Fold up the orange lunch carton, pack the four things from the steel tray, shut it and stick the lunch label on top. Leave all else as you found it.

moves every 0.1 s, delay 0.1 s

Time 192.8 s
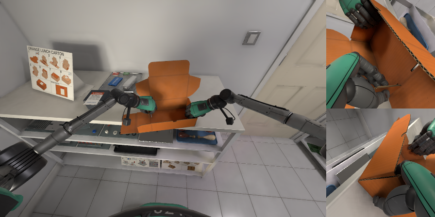C545 R541628356492592538402500481005t515540624i520560625m505560624r488560622l472565609e604559275 L479619361494589545401500486003t515465624i521449626m504446626r488445622l472445609e406580274 E503543

Lt501488496i500507497m500502498r500502499l501505500
Lt502476490i499513494m500505496r501504498l501501500
Lt504468483i498518491m500508494r501506498l501502499
L499500500500499500500t504469484i498517492m501508496r501505498l501503499
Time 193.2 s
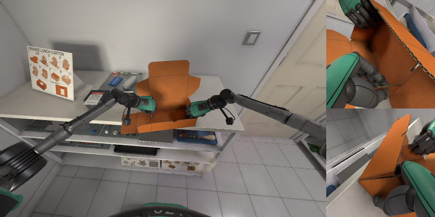C545 R541628356492592538402500481005t515540624i520560625m505560624r488560622l472565609e604559275 L479619361494589545401500486000t515462624i521450625m504448625r488446622l472446610e406580274 E503543

Li498518492m501509496l501503499
L499500501r500505498
Li498519491
L499501501
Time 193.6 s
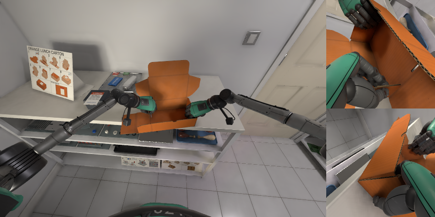C545 R541628356492592538402500481005t515540624i520560625m505560624r488560622l472565609e604559275 L479619361494589545401500486000t515462624i521450625m504448625r487447622l472447609e405580274 E503543

L499503499504499501500
L499507497508499501500
L499510495510499501500
L499510496509500501500
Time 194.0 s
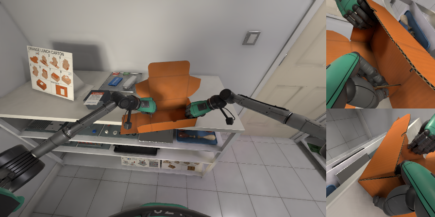C545 R541628356492592538402500481005t515540624i520560625m505560624r488560622l472565609e604559275 L480621360492584553401500485000t515462624i520451625m504448625r487447622l472447609e404581271 E503543

L499508498506500501500m501508496r501506498
hold
hold
Rt504512496i501493497m500496498r500498499
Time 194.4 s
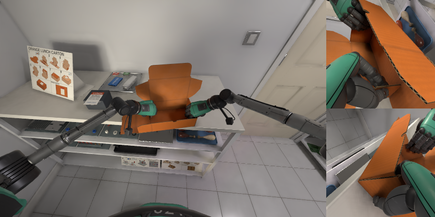C545 R541628356492592538402500481003t515541624i522560624m504560623r487559621l472564609e604559275 L480621359492581558401500486000t515462624i520451625m505449625r487448622l472447609e403582269 E503543

Rt505522491i500488495m500494497r500496499
Rt506529485i500484493m500492496r500496498l500499500
hold
Rr500496498 Lm500507496r502507497l502502499
Rt506528486
Rm500492497 Lt503477491i499514494m500505498r501505498
Rl500499500 Lt501492497i500505498m500502499r500502499l500501500
Lt500501500i499499500m500499500r499499500l500499500
Li498498500m500498500r499498500l500498500
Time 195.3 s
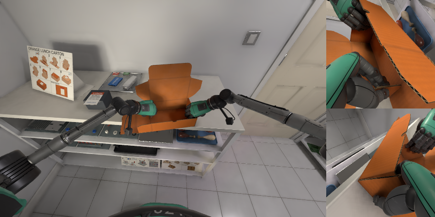C545 R541628356492592538402500481003t515541624i522560624m504560624r487559621l472563609e604559275 L480621359492581558401500486000t515464624i522451625m505449625r487448622l472448609e403582269 E503543

Lt500501499i499497500m500498500r500498500l499498500
Li500497500m500497500r500497500l499498500
Lt500505500i500492500m500494500r500492500l500495500
Lt501511501i500486501m500488501r501493499l502485500
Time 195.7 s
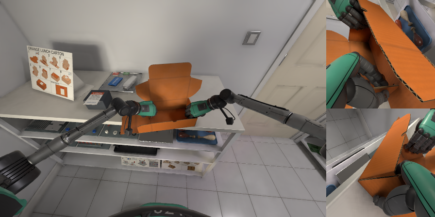C545 R541628356492592538402500481003t515541624i522560624m504560624r487559621l472563609e604559275 L479622359492581558401500486006t515466623i521446625m505444625r487443622l471444609e403582269 E503543

Lt500513501i500486500m499487500r501490499l502484500
Lt500508500i500488500m499489500r501491500l501489500
Lt500502500r500492500l500495500
Ll500498500
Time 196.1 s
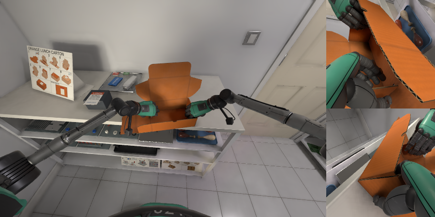C545 R541628356492592538402500481003t515541624i522560624m504560624r487559621l472563609e604559275 L480622359492581558401500485032t515477624i521431625m504431625r488431622l472428609e403582269 E503543

hold
L500500500
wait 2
L502483489
L504467477
